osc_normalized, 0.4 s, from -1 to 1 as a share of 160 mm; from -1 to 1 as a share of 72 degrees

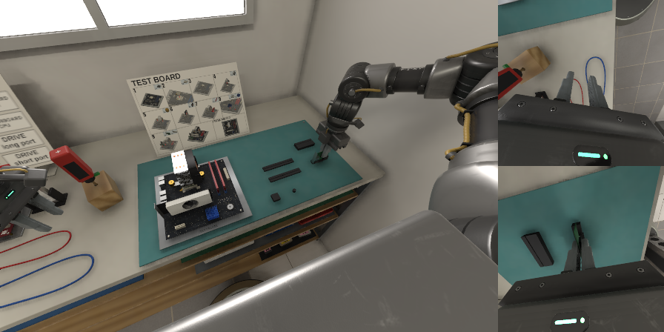R 480 -474 51, 1 0 -100, -100 -4 -1, 5. L 429 331 188, 0 0 -100, -93 37 0, 27. Base. Head -20 51. Camera 122 -27 571, 59 -22 -77, -35 -94 0

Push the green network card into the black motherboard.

[-0.006, 0.014, 0.153, 0.000, 0.000, 0.000, 1.00, 0.000, 0.000, 0.000, 0.000, 0.000, 0.000, 0.50, 0.000, 0.000, 0.000, 0.000, 0.000]
